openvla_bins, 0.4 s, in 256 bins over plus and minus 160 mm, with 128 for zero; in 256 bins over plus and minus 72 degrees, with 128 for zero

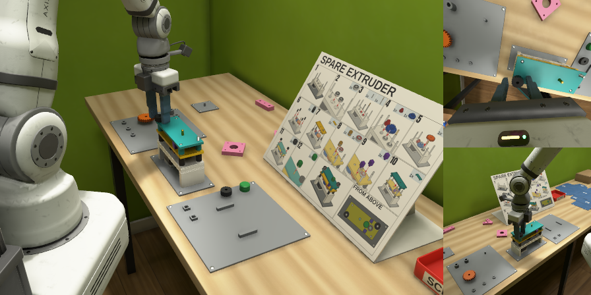R -151 -78 1068, 1 88 48, 71 33 -62, 38. Base. Camera 568, 0 -88 -48

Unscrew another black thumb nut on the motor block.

128 128 128 128 128 128 0 128 128 128
